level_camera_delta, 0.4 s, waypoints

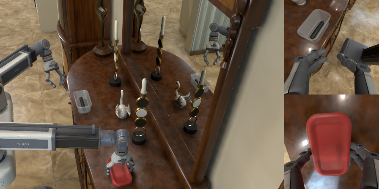R -18 1286 979, -2 100 6, 95 0 32, 93, tips 0 -58 146, 12 52 147, -12 52 147. L -427 1196 1525, 37 82 -44, -74 -2 -67, 28, tips 0 23 146, 12 -22 147, -12 -21 146. Camera 1309, 5 63 77, 100 -7 0

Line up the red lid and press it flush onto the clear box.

R493472519500499500485t500512500i500490500m500492500 L500500500500500500499t500500500i500500500m500500500
